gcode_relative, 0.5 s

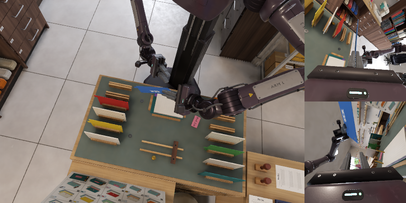R 314 86 141, 37 88 30, 35 17 -92, 26. L 423 154 231, 5 -86 -51, -63 -42 65, 1. Base. Camera 770 323 988, -34 -22 -91, -65 76 6

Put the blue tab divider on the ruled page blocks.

T1 G91 G1 X7.1 Y-7.6 Z13.4 A1.7 B-6.4 C5.7 S25.7
T2 G91 G1 X-46.2 Y35.0 Z-15.5 A-13.8 B10.8 C3.0 S0.1
